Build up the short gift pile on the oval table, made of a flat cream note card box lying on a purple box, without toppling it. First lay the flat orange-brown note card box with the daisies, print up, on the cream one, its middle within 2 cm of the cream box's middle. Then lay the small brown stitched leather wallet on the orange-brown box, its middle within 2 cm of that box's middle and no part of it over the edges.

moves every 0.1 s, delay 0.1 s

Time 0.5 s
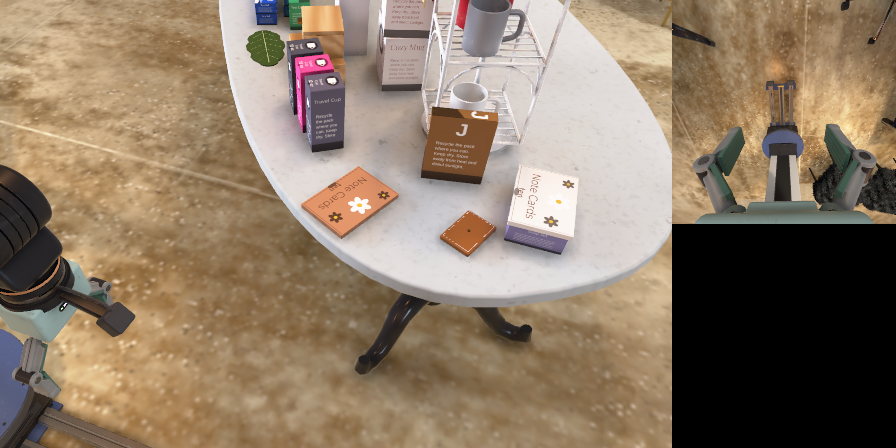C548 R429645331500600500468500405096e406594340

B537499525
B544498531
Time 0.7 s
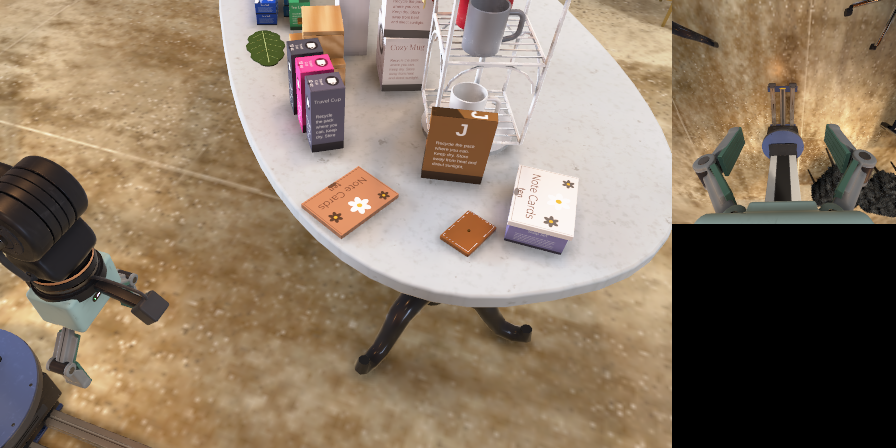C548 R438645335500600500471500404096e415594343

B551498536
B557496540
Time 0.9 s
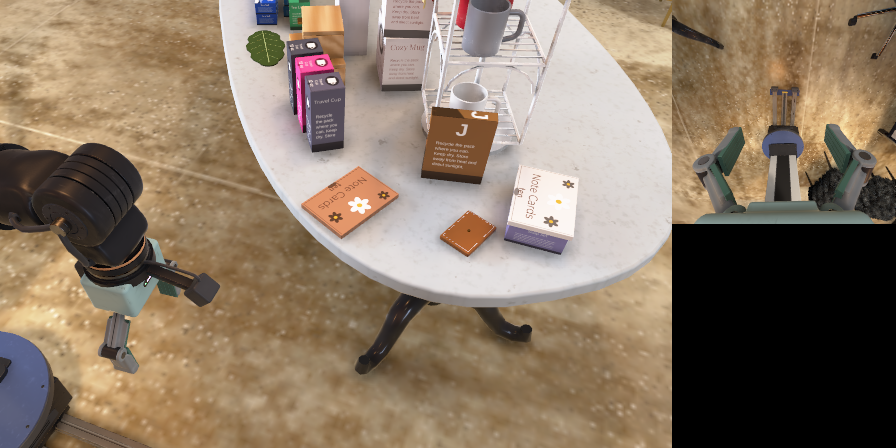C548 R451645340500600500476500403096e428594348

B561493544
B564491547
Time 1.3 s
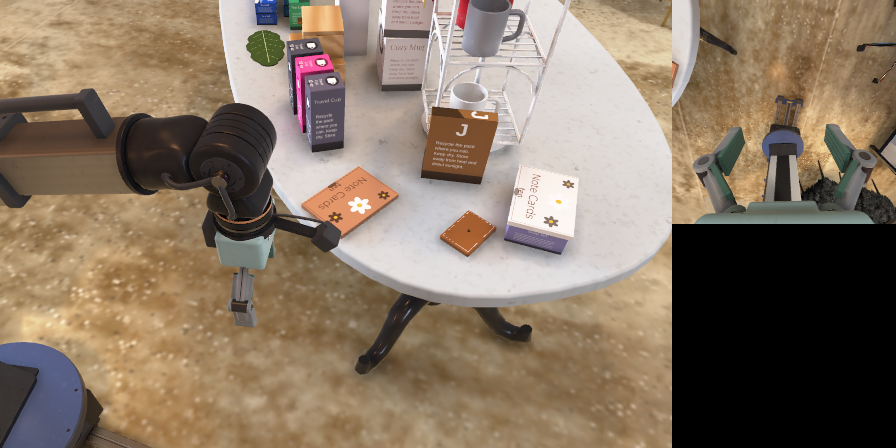C548 R479645354500600500488500401096e451594357

B566483550
B563482549
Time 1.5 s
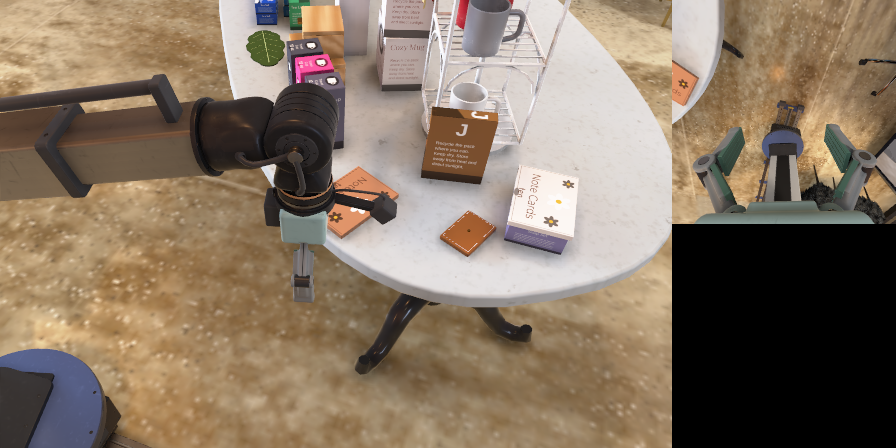C548 R495645363500600500495500400096e467594364

B560481548
B555479545
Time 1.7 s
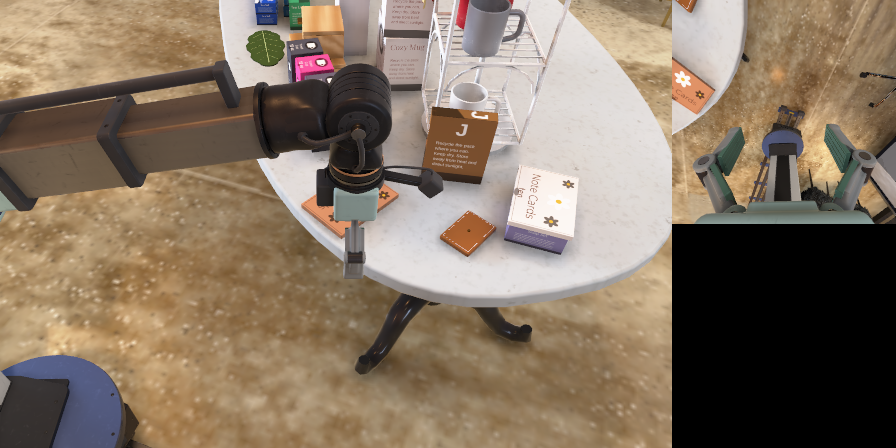C548 R512645375500600500504500400096e488594375

B550479542
B544480538
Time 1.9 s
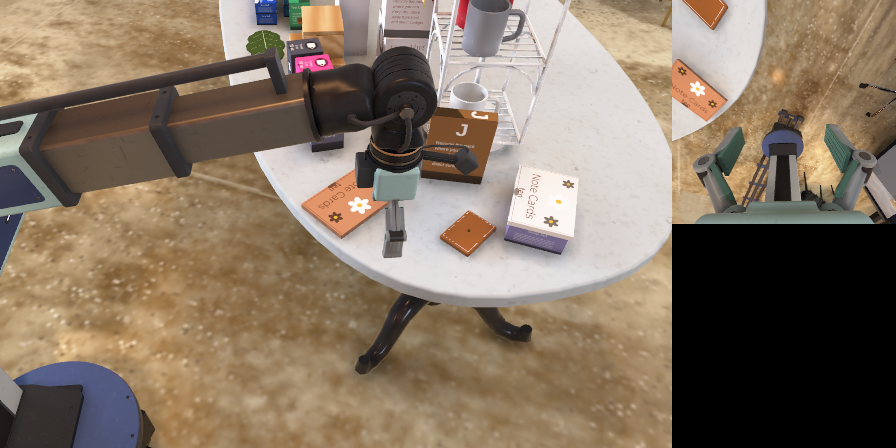C548 R521646381500600500509500400096e494594378

B538482534
B531484528
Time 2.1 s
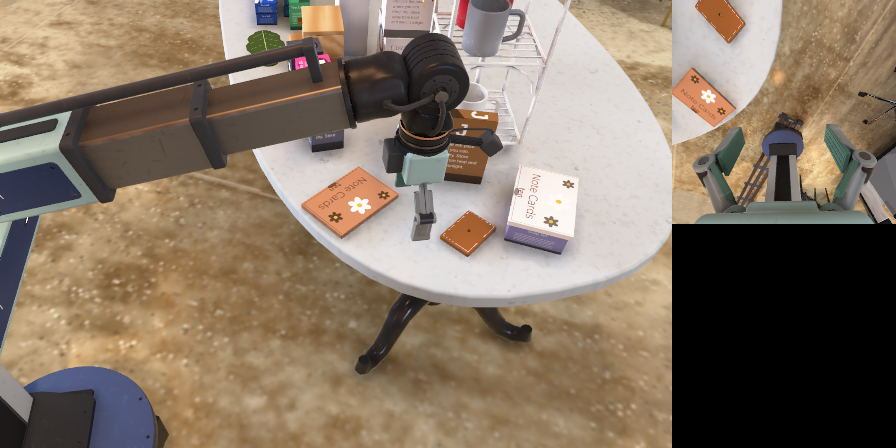C548 R531645389500600500516500401096e507594387

B524486523
B517490517
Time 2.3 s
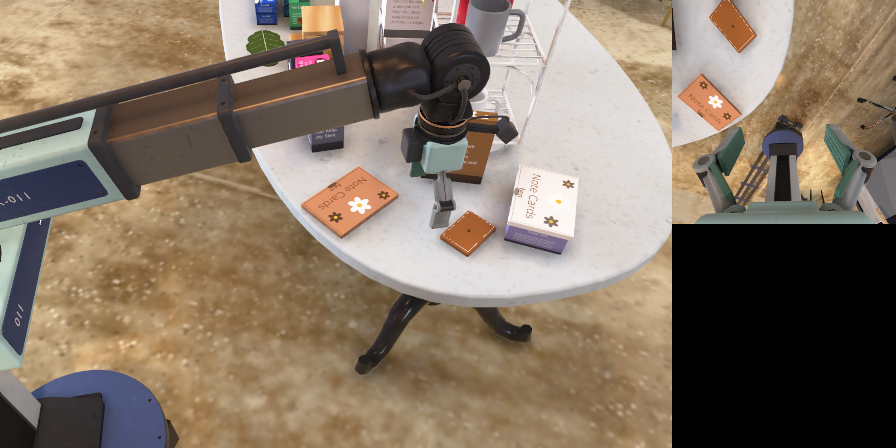C548 R535646393500600500519500402096e510594389

B511494510
hold
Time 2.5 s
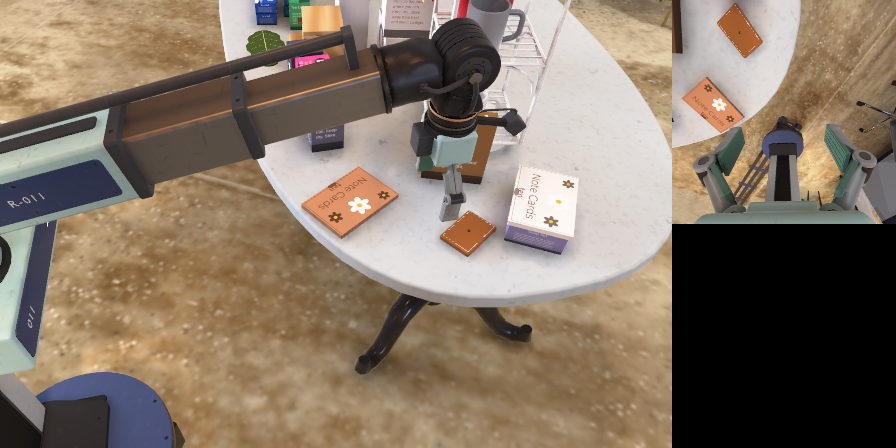C548 R538646396500600500521500402096e514594392

hold
hold
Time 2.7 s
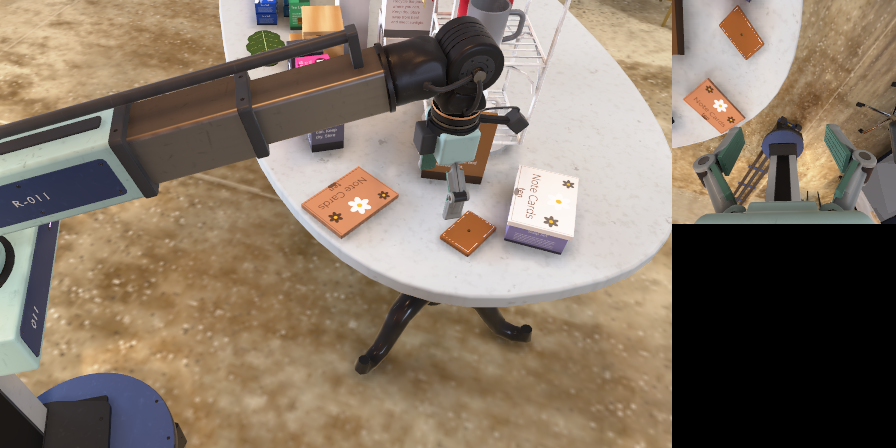C548 R539645396500600500521500402096e515594393

hold
hold
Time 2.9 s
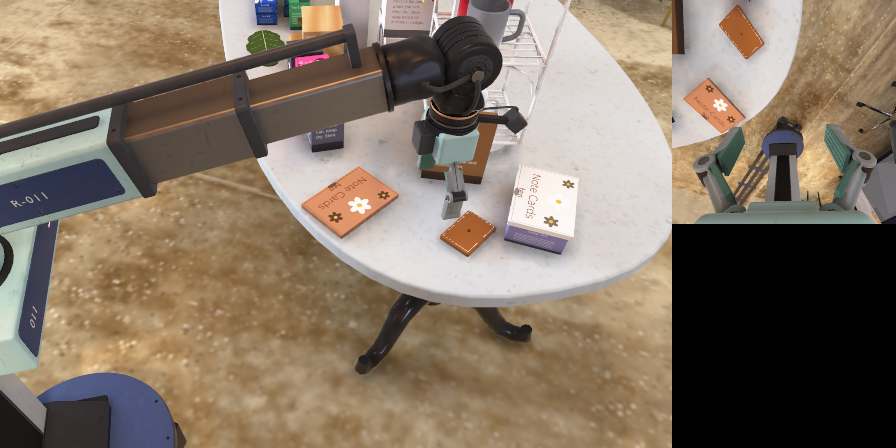C548 R539645396500600500521500402096e515594393

hold
R493511514500508500494
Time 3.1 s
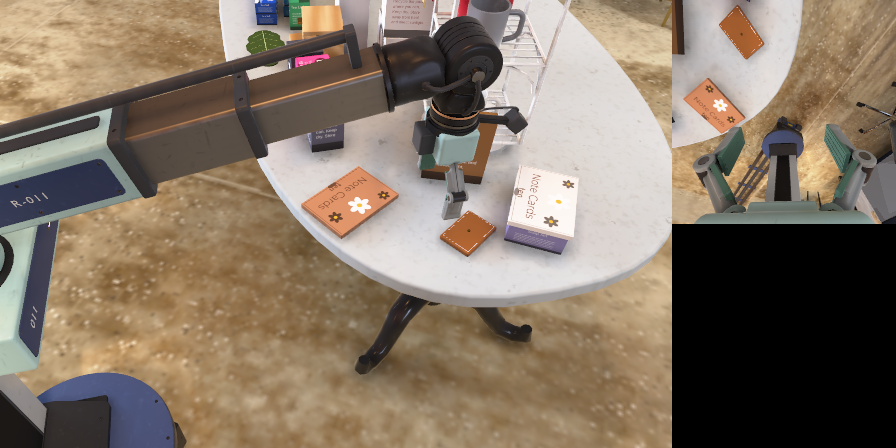C548 R539645396500600500521500402096e515594393

R486523527500516500487
R481532538500521500500
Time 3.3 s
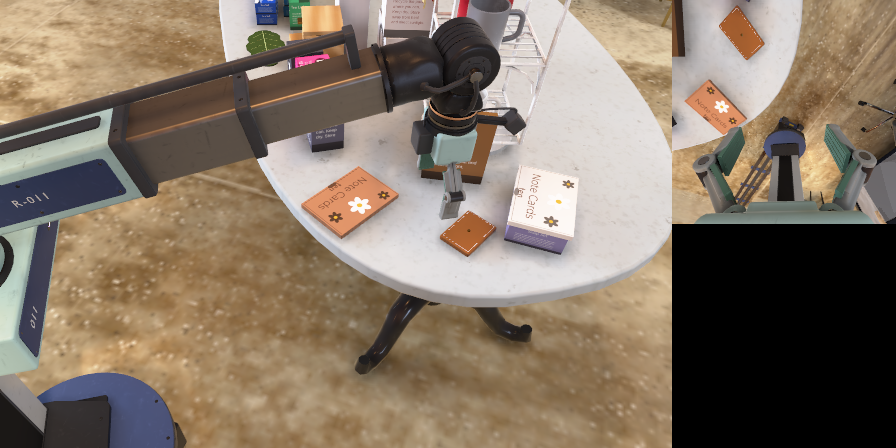C548 R538647399500600500516500401096e514595393

R480532540500523500484
R480532539500523500500
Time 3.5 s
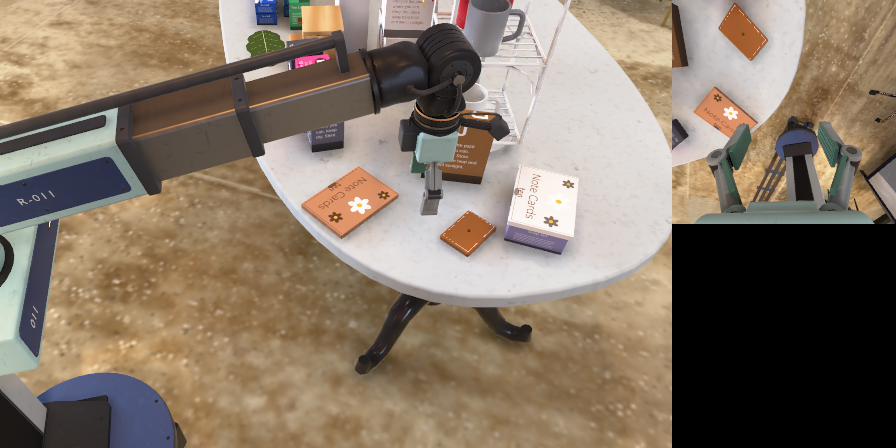C548 R534653406500600500503500400080e511600399

R480532540500523500494
R480533540500523500500
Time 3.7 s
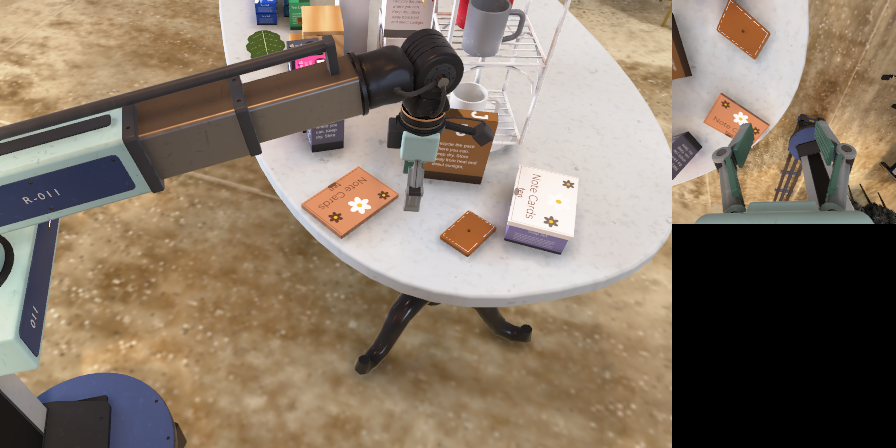C548 R531659413500600500488500401073e508605405

R480533539501523500494
R480532539501523500500
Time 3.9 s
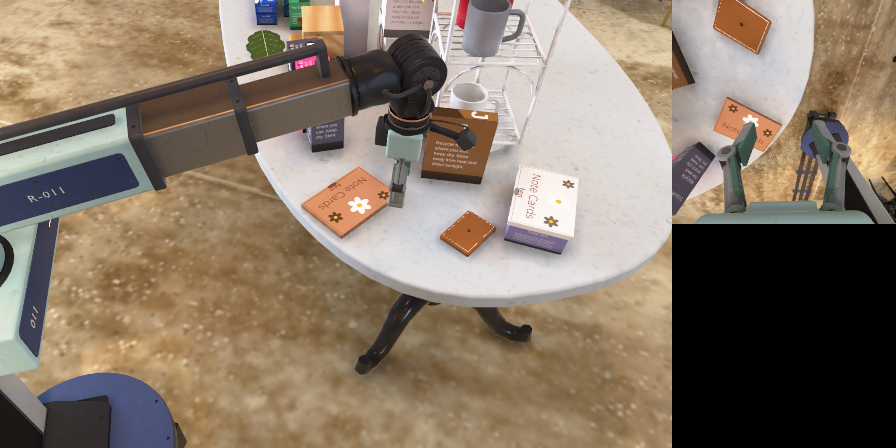C548 R527665420500600499474499403067e504610411

R480532539501522500494
R480532540500522500500
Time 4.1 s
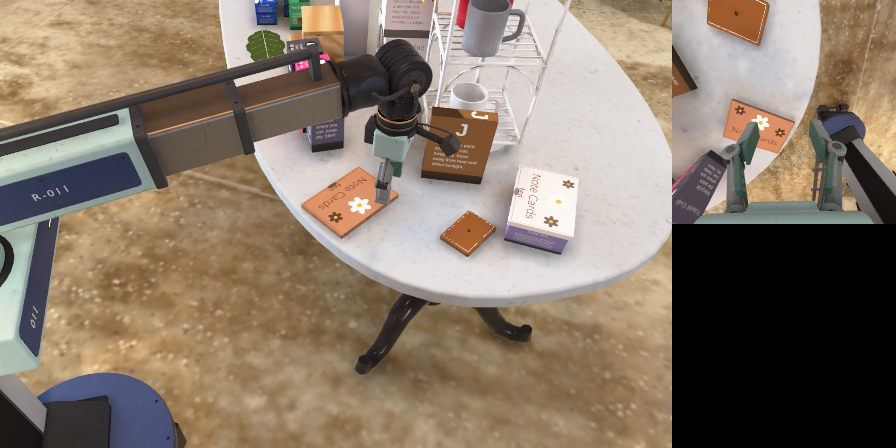C548 R524671427500600500461500408061e501615417

R480533540500523500493
R479535541500523500500
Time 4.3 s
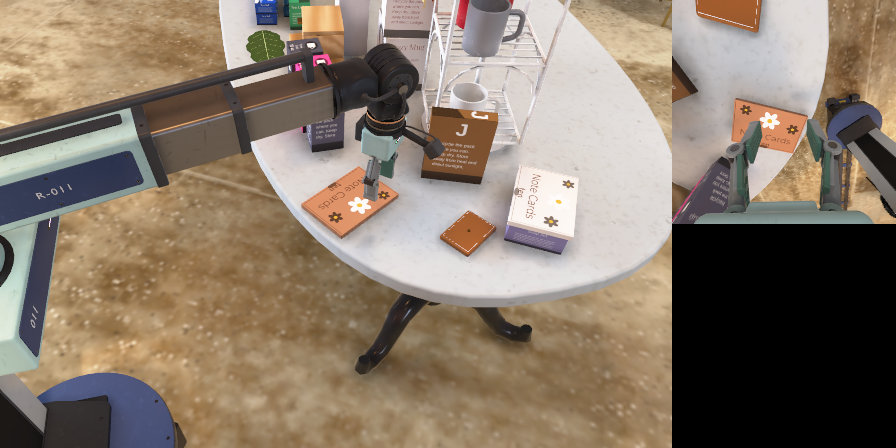C548 R519678436500600499446500416050e496622426

R479538541501521500500
R480544540501516500500
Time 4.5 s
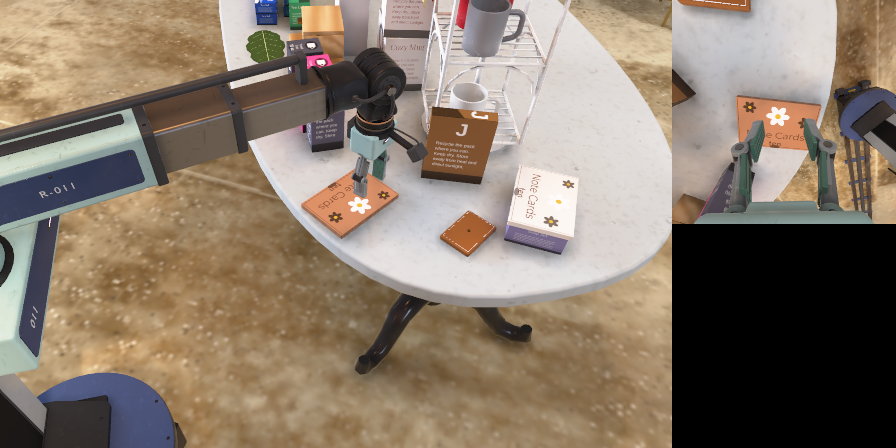C548 R516683441500600499437500422050e495625429

R482546535501510500500
R488534523500505500500
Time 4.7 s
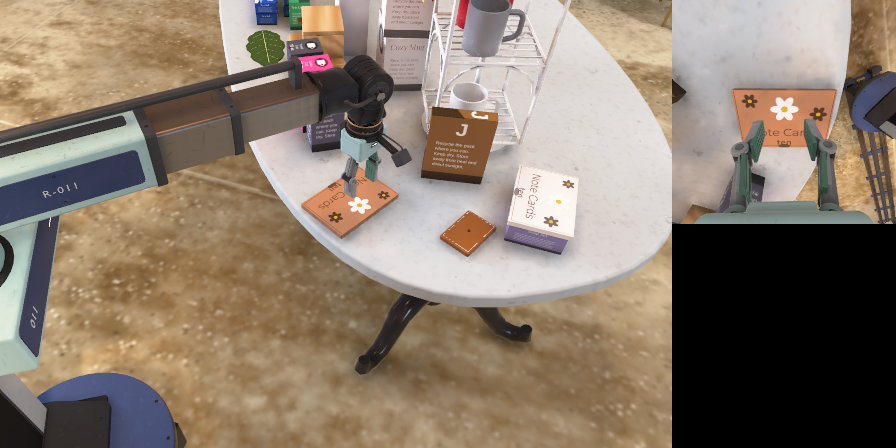C548 R513691449500600500430500429050e492631435

R494517511
hold
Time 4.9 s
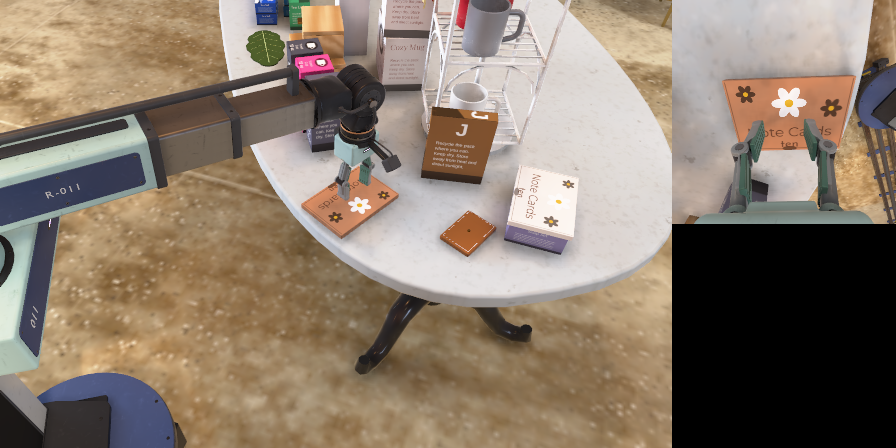C548 R511697453500600500428500431050e489638440

hold
hold
R500505500
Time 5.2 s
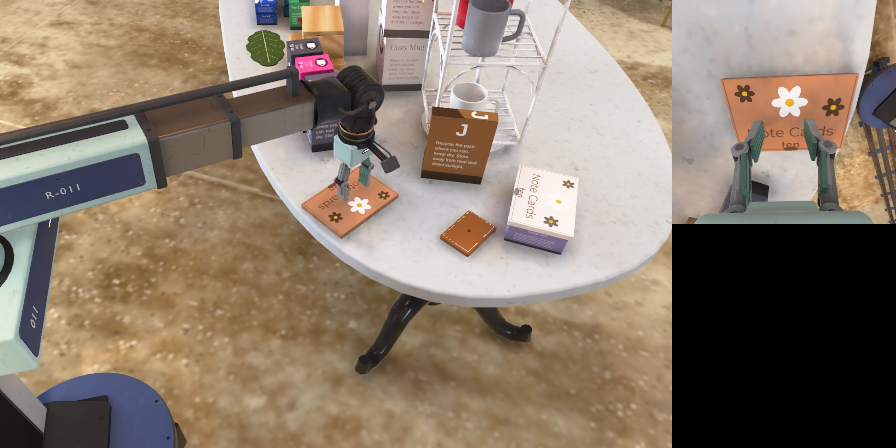C548 R511698453500600500428500431050e489639441

R500512500
R500516500
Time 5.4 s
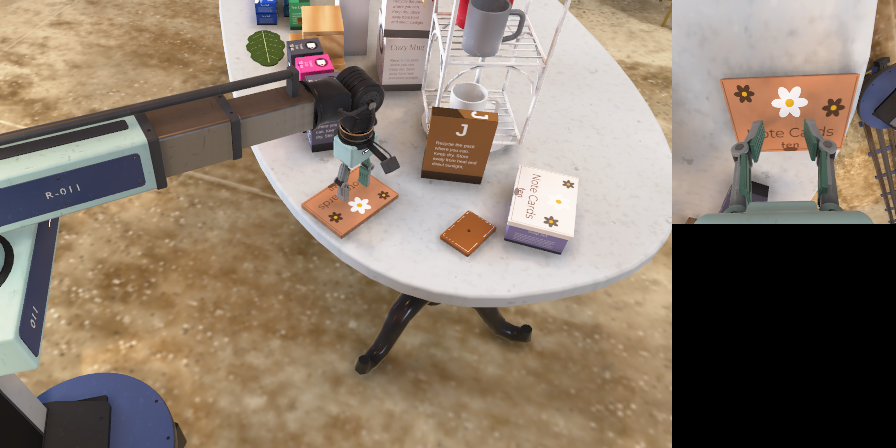C548 R511698453500600500428500431050e489639441

R500516500
R500511499
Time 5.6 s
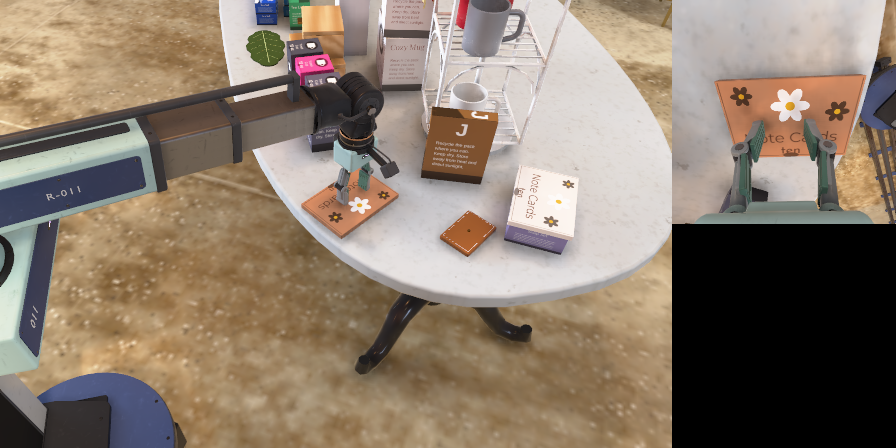C548 R511701453500600500428500431050e489642441

R501506495500499500500
R505506481500494500497
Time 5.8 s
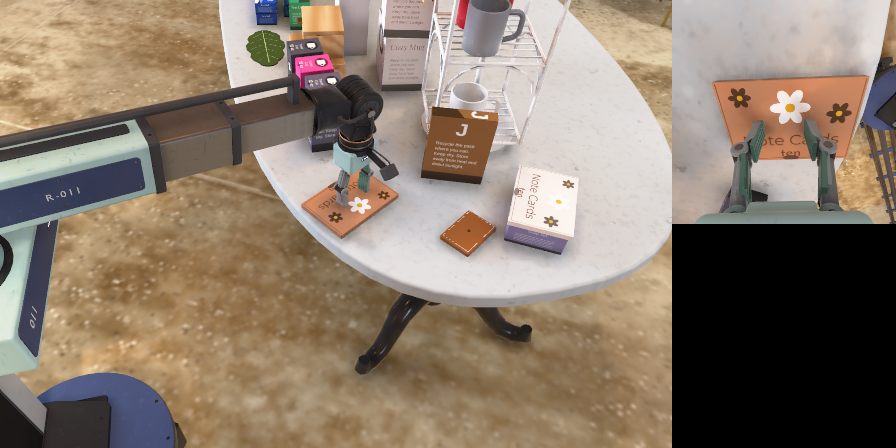C548 R511702453500600500428500431051e489643440

R509506464500488500508
R512506453500484500500
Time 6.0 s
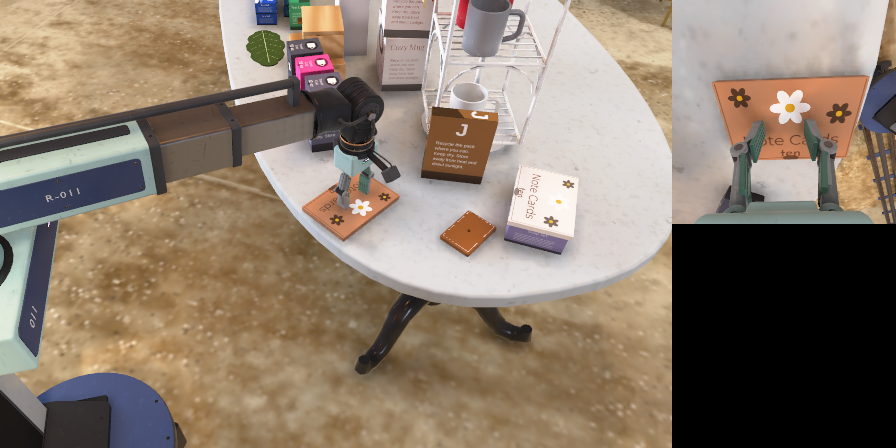C548 R512702448500600501432501427049e490643436

R513506450499483500500
R513506449499483500500
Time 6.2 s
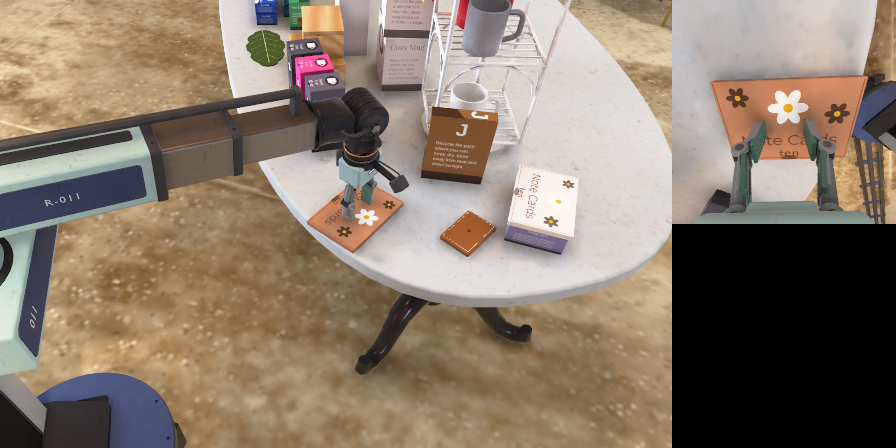C548 R513702441501600501438501421050e491643432

R512506451499484501500
R509506465499488501500
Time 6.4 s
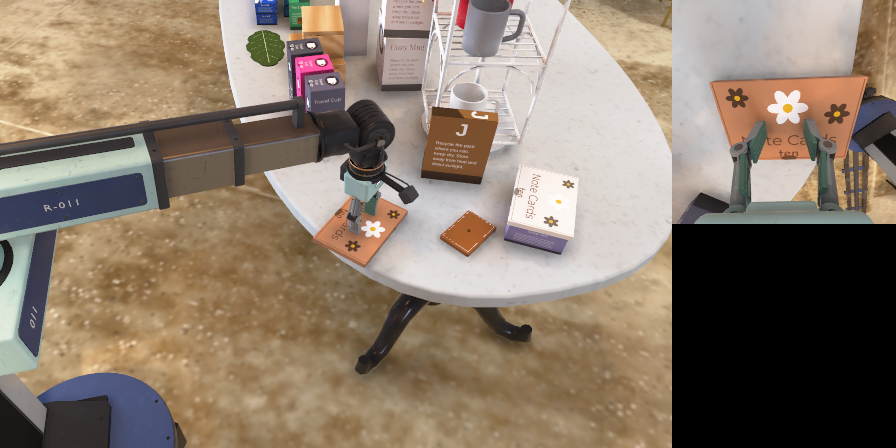C548 R515702433501600501447501415050e492643424

hold
R502506494498498500500
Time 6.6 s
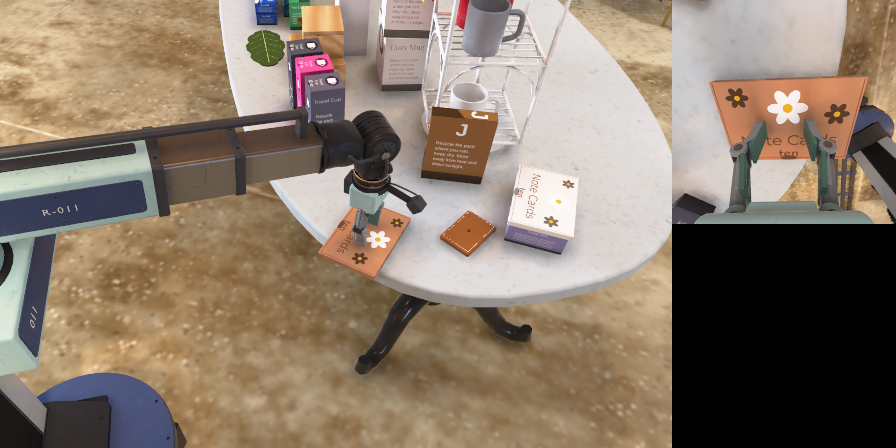C548 R517702427500600502453502412050e494643418

hold
hold
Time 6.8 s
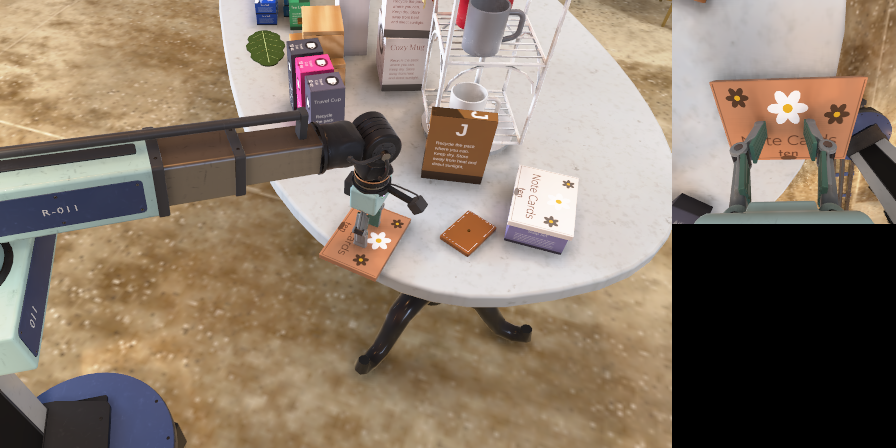C548 R517702427501600501453501412050e494643417

hold
R498495492503500498504
R495487486508500496500
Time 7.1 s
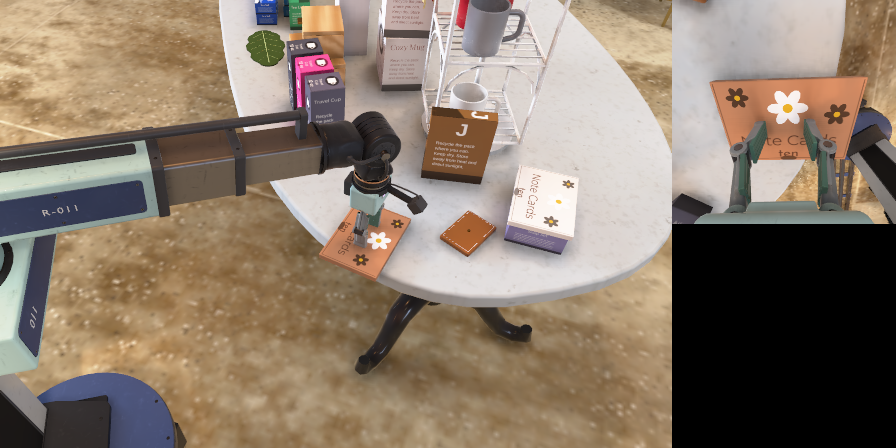C548 R517702427501600501453501412050e494643417

R492485481514500493500
R489489480517500491500
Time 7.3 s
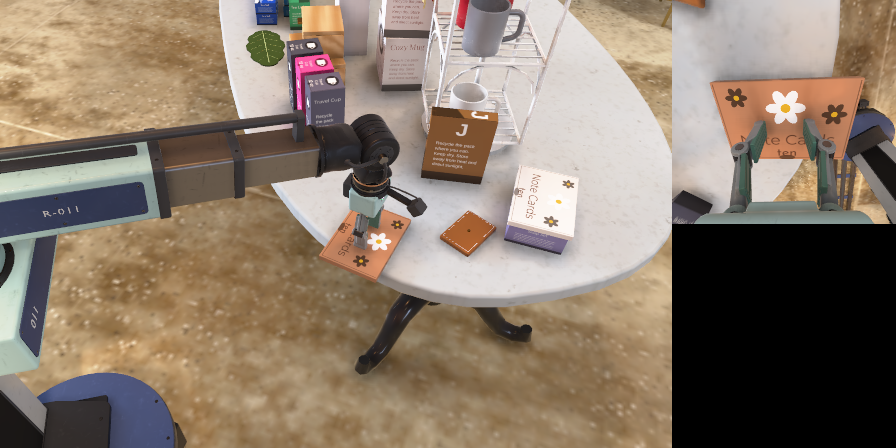C548 R517701425503600505453506412050e491642413

R488495478518500490500
R487496477519500490500
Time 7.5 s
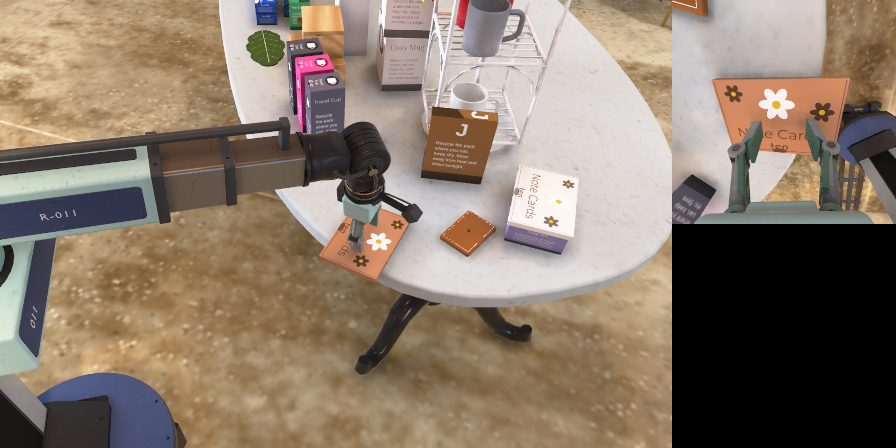C548 R514698420509598518454520413055e483640401

R488497477519500490500
R488497478519500490500
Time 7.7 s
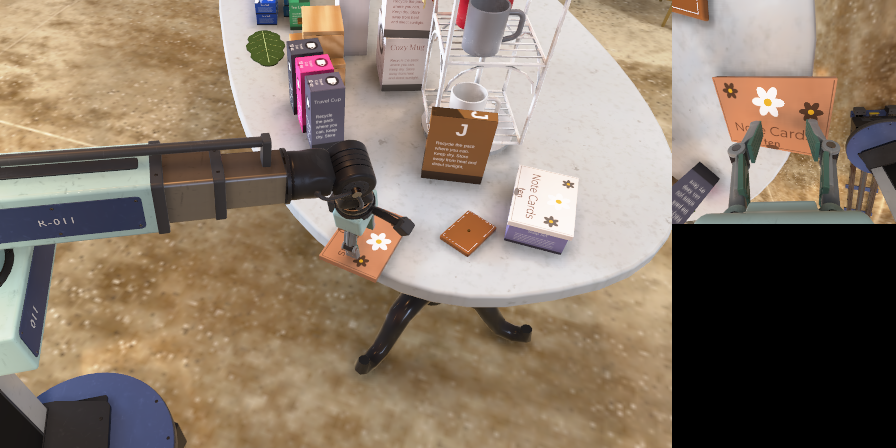C548 R512698417514595526456530415055e480641396

R488497478519500490500
R488497478519500490500
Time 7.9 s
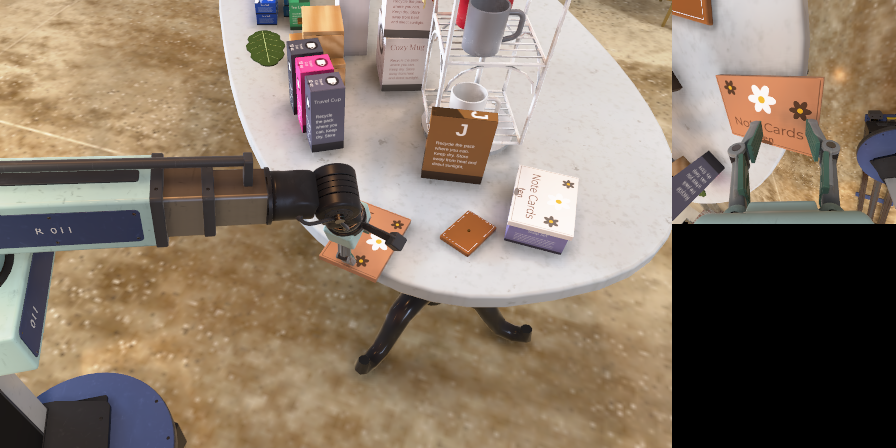C548 R510697413519591537458542420055e475643388

R489497478519500490500
R489498480519500490500
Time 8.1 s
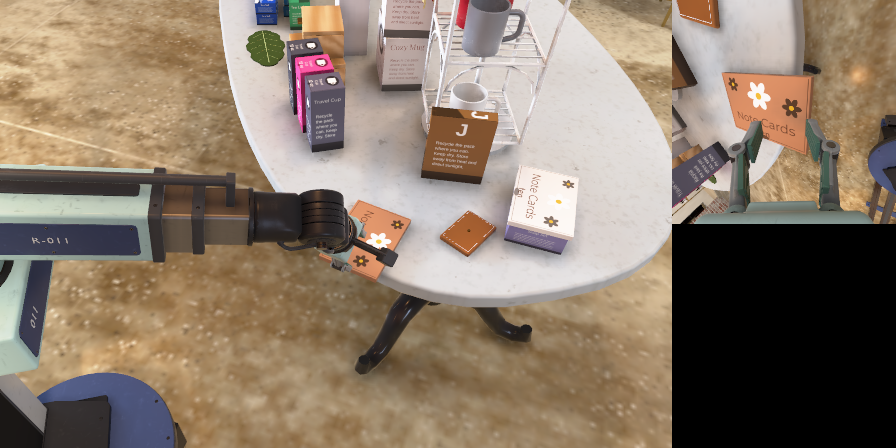C548 R508697409525584548461554425055e469645380

R490500483519501490500
R492503486519501490500
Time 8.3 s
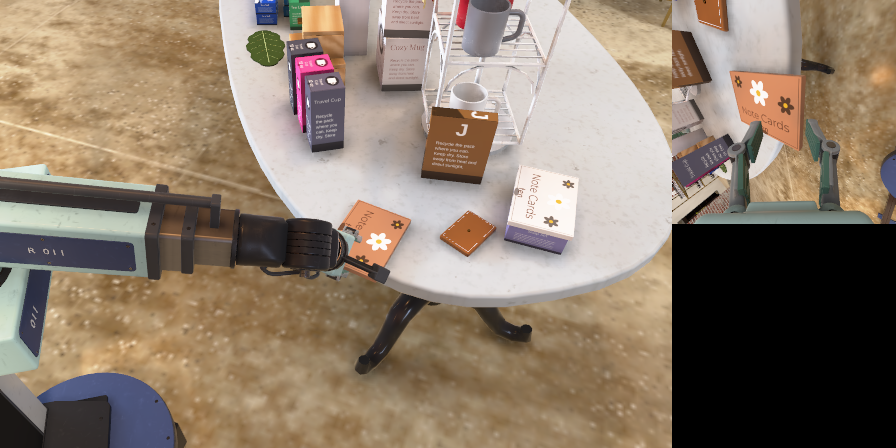C548 R506696405531574560466567434055e462650369

R495505489519500490500
R496507492519500490500
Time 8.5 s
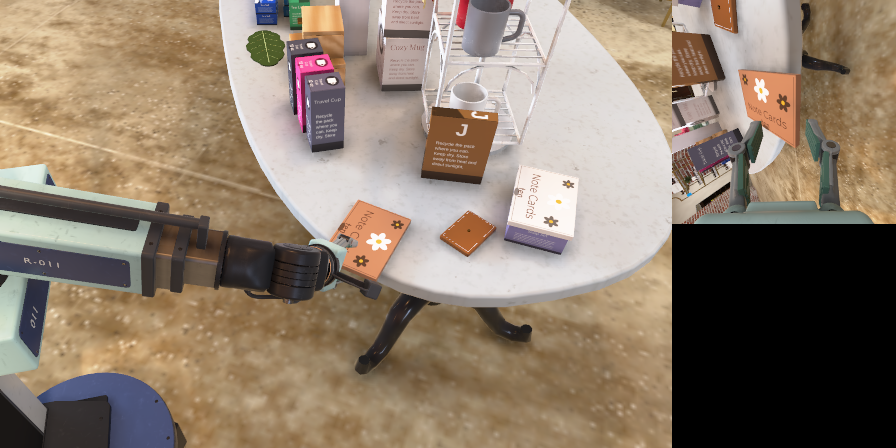C548 R504696403535567566469574441055e460652366

R497509495519500490500
R498510497519500490500
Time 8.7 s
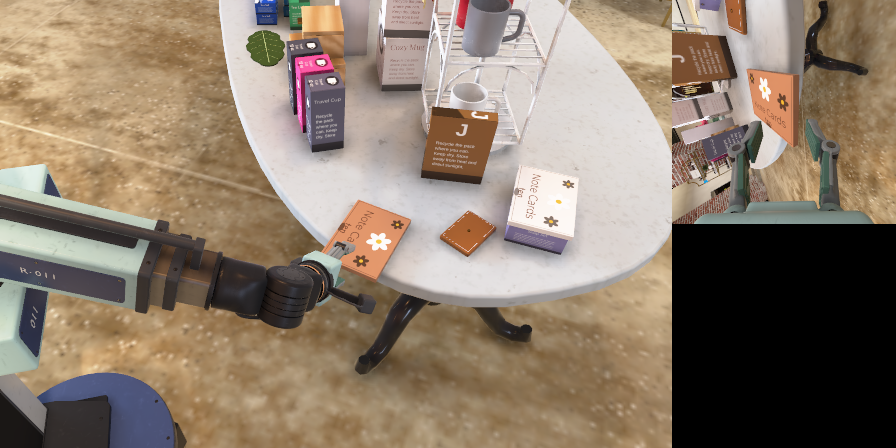C548 R504698401538556573474583450055e458658361

R500511498519500490500
R500511499520500490500
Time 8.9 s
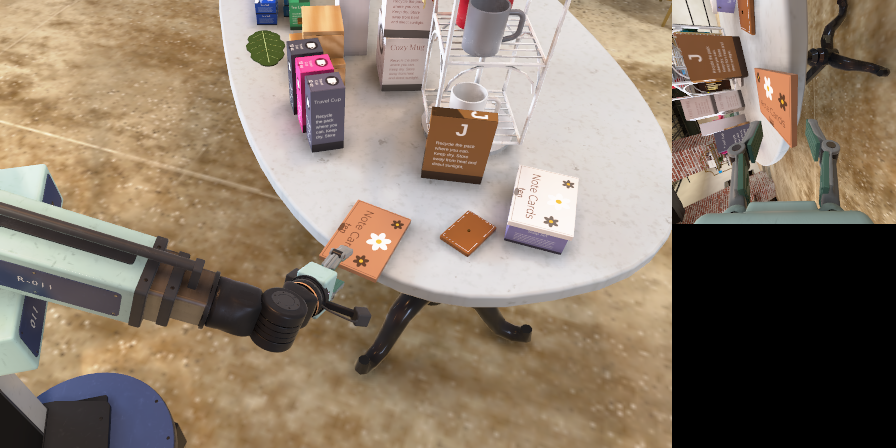C548 R503700401542542580480591463055e456668357

R500512499520500490500
R500512499519500490500
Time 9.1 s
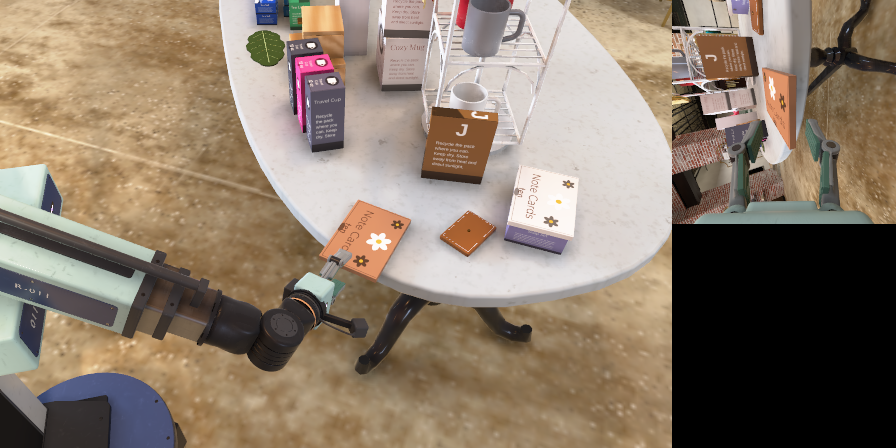C548 R503701400544532584485595472055e456672356

R500513499519500490500
R500512499518500491500
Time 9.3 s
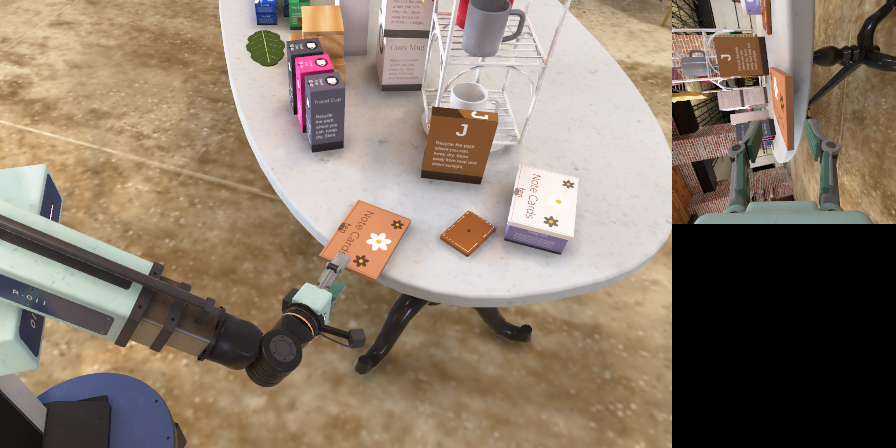C548 R503704400546516587492599486055e456685354

R499509500512500493500
R500504500506500497500
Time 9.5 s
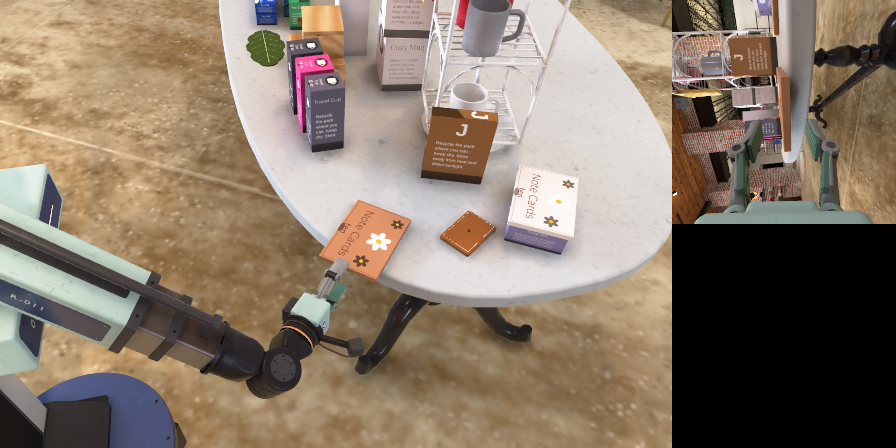C548 R503706400547506588497600495055e456689353

hold
R500500500
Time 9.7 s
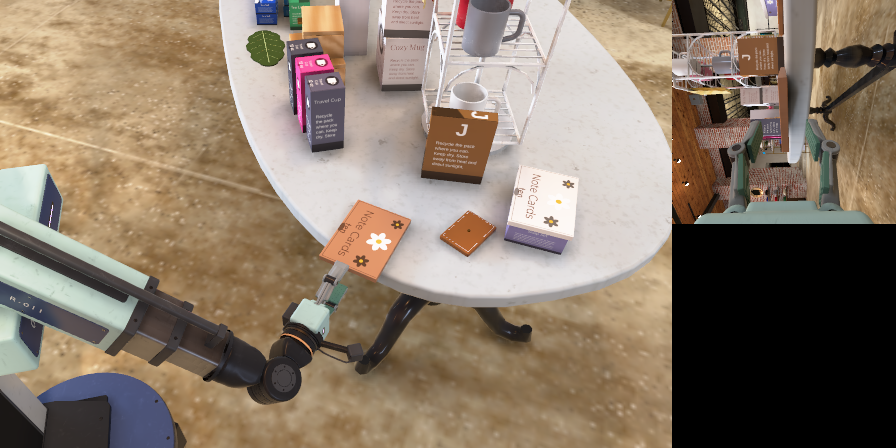C548 R503707400547500588500600500055e456693353

hold
hold
R504500507
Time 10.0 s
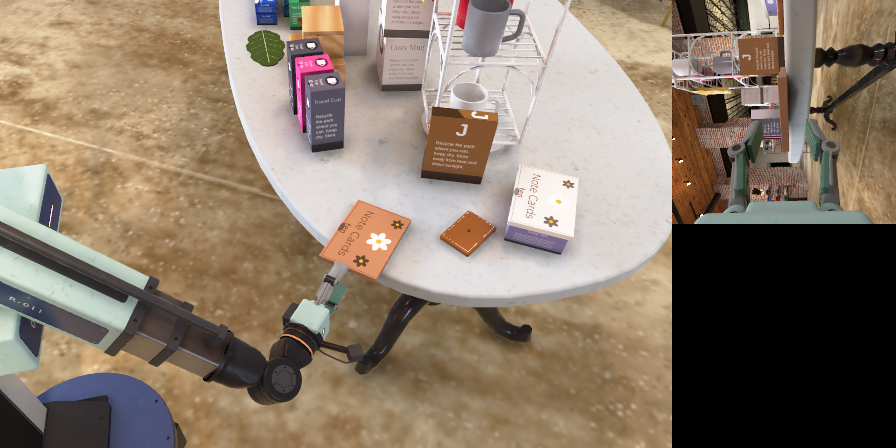C548 R503707400547500588500600500055e456693353

R508500515
R511500520
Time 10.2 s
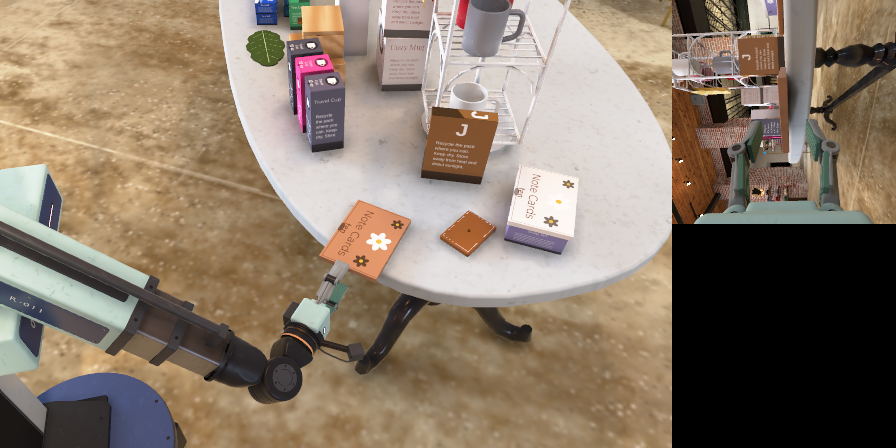C548 R504707401547500588500600500055e456693354

R511500519
R508500513
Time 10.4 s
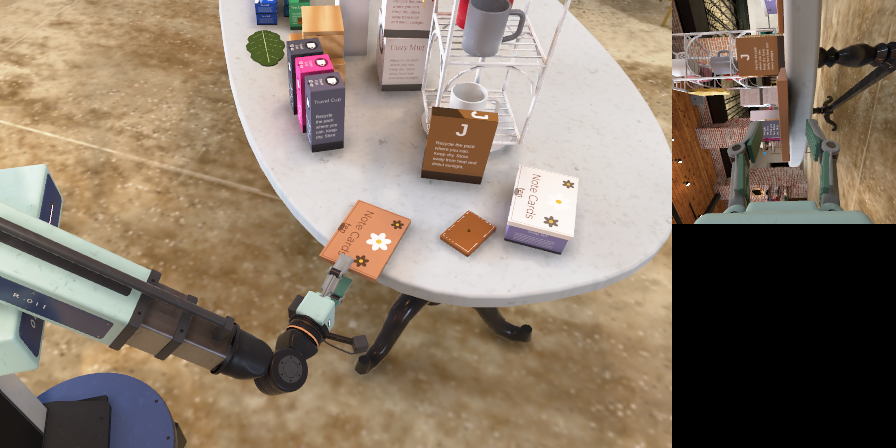C548 R506707405547500588500600500055e458693356

hold
hold
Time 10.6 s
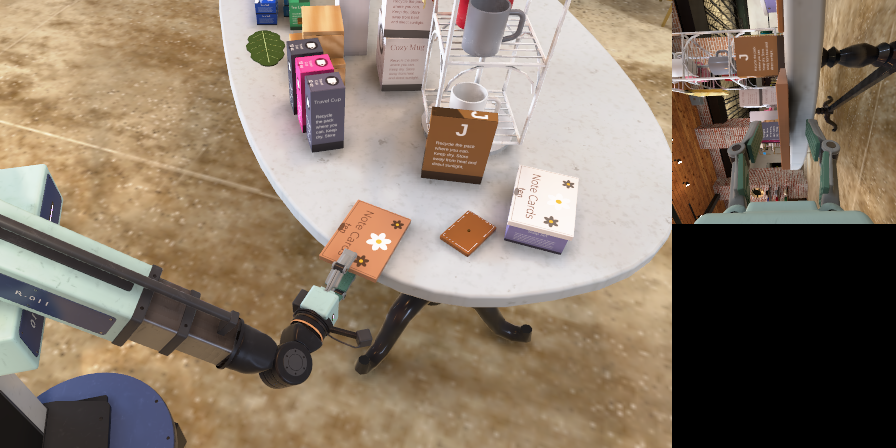C548 R507707407547500588500600500055e460693359

R500500500500500500460
R500500500500500500460
